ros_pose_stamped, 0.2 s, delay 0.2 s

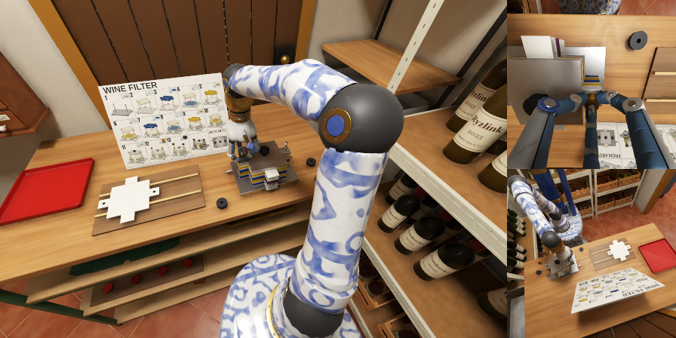R 495 32 119, -1 0 -100, 47 88 0, 14, tips 0 -15 146, 14 8 146, -14 7 145. Base. Camera 16 130 593, 65 -18 -74, -27 -96 0
pose: {position: {x: 0.4949, y: 0.0319, z: 0.1186}, orientation: {x: -0.240, y: -0.971, z: 0.000, w: 0.003}}
gripper: {position: 0.0145}
thumb: {thumb_x: 0.0000, thumb_y: -0.0146, thumb_z: 0.1456}
index: {index_x: 0.0137, index_y: 0.0077, index_z: 0.1458}
middle: {middle_x: -0.0136, middle_y: 0.0071, middle_z: 0.1455}
base: {forward: 0.0000, left: 0.0000, turn_left: 0.000}

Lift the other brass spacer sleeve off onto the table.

pose: {position: {x: 0.4988, y: 0.0287, z: 0.1650}, orientation: {x: -0.241, y: -0.971, z: 0.000, w: 0.003}}
gripper: {position: 0.0003}
thumb: {thumb_x: 0.0000, thumb_y: -0.0030, thumb_z: 0.1397}
index: {index_x: -0.0021, index_y: -0.0012, index_z: 0.1368}
middle: {middle_x: 0.0013, middle_y: -0.0007, middle_z: 0.1375}
